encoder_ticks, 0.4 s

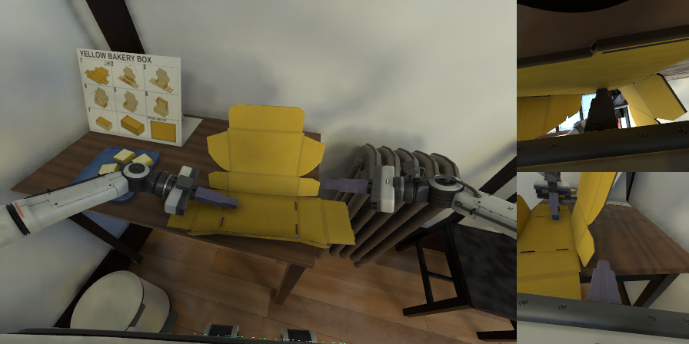R joints 47 63 -72 88 -30 39 -95, 516 -191 805, 35 85 -40, 92 -38 0, 0. L joints 48 53 -74 87 143 -54 81, 438 90 798, -3 -93 -36, 100 -4 1, 0. Torso joints 302. Base. Head 3 49. Camera 147 4 1269, 66 3 -75, 5 -100 0
2582,2770,1228,3051,1706,2491,969,0,2595,2647,1211,3036,3674,1435,2972,0,302,0,0,2048,2080,2601

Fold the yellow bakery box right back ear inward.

2577,2772,1224,3067,1700,2451,981,0,2596,2646,1200,3035,3658,1444,2980,0,301,0,0,2048,2082,2601
